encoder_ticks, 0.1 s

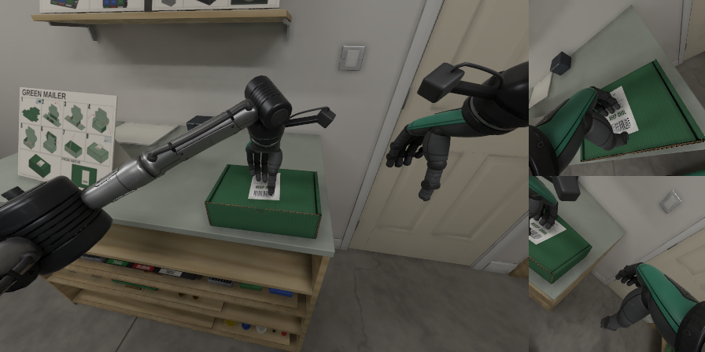R joints 70 64 -28 125 67 -101 44, 472 -259 1057, 0 -1 -100, 100 -1 0, 83, tips 15 -2 125, 21 95 125, 4 96 125, -12 96 122, -27 97 106. L joints 89 15 -65 87 51 -101 63, 564 -14 970, -16 0 -99, -99 -6 16, 47, tips 15 -16 124, 21 -79 126, 4 -78 125, -13 -78 122, -27 -80 109. Torso joints 197. Base. Head 0 24. Camera 174 0 1261, 82 0 -57, 0 -100 0
2841,2776,1729,3473,2814,895,2554,83,15,-2,125,21,95,125,4,96,125,-12,96,122,-27,97,106,3066,2217,1308,3043,2624,902,2770,47,15,-16,124,21,-79,126,4,-78,125,-13,-78,122,-27,-80,109,197,0,0,2048,2049,2323

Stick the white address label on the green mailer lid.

2843,2775,1729,3471,2814,893,2553,82,15,-2,125,21,96,125,4,96,125,-12,96,122,-27,97,106,3052,2239,1311,3124,2634,866,2814,48,15,-17,125,21,-78,125,4,-77,126,-13,-78,122,-27,-80,109,196,0,0,2048,2049,2323
